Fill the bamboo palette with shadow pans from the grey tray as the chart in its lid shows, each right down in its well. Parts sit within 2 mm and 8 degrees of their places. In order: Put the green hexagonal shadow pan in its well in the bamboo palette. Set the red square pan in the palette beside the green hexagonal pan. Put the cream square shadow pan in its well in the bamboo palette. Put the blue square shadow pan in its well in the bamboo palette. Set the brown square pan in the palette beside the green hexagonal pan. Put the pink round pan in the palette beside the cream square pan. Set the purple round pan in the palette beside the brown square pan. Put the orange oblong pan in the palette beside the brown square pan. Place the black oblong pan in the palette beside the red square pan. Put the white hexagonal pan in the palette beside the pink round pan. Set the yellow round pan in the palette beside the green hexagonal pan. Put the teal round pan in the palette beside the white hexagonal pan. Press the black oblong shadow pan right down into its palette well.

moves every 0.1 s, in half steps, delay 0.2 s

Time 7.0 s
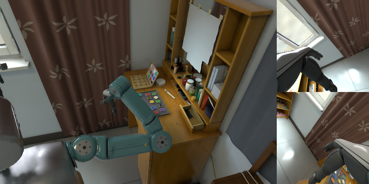C540 R465665418500600500448500586096t515488623i521606624m504606625e521666368 L351625405500600500552500414096t515512623i521394624m504394625e316603334

hold
B501500498
B503500493
B507500485
B511500477
B514500470
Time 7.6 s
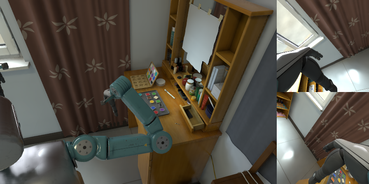C540 R467665418500600500450500587096t515488623i521606624m504606625e522666367 L353625407500600500550500413096t515512623i521394624m504394625e316603338

B517500464
B520500457
B523500451
B526500445
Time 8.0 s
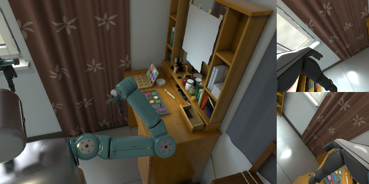C540 R477665418500600500460500592096t515488623i521606624m504606625e526666361 L363625420500600500540500408096t515512623i521394624m504394625e319603355

B529499440
B531499435
B533499431
B534499427
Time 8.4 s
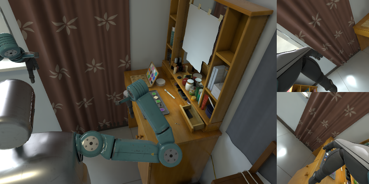C540 R493665415500600500478500597096t515488623i521606624m504606625e532666351 L381625438500600500523500403096t515512623i521394624m504394625e326603382

B536498424
B537498421
B538498419
B538498418
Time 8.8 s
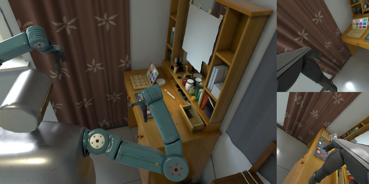C540 R513665408500600500501500600096t515488623i521606624m504606625e536666336 L410625456500600500500500400096t515512623i521394624m504394625e343603414

B539498418
B539499418
B538499418
B537498420
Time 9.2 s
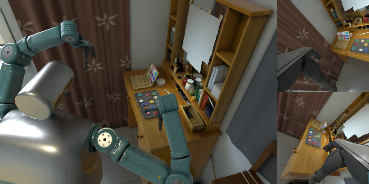C540 R532665395500600500526500597096t515488623i521606624m504606625e536666320 L444625468500600500474500403096t515512623i521394624m504394625e369603444

B537498422
B536499425
B534499429
B531499433
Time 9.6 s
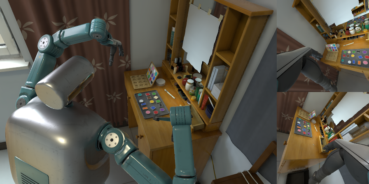C540 R547665378500600500548500588096t515488623i521606624m504606625e532666305 L479626470500600500452500412096t515512623i521394624m504394625e400603465

B529499437
B527499442
B525499448
B522500453
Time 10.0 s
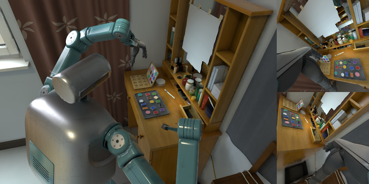C540 R555665362500600500564500576096t515488623i521606624m504606625e527666293 L506625466500600500436500423096t515512623i521394624m504394625e428603476

B519500460
B515500467
B512500474
B509500481
